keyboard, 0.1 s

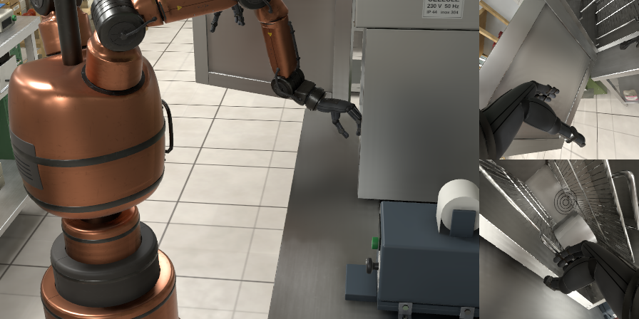R 276 833 1774, 40 89 -21, 82 -45 -35, 29, tips 13 18 104, 17 60 105, 3 61 105, -10 61 102. L -50 615 2025, 0 100 0, -80 0 -60, 81, tips 13 10 103, 18 -89 104, 3 -89 105, -11 -90 102. Camera 822, -1 46 89, 100 2 0

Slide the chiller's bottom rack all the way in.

R> a6 r1 w1
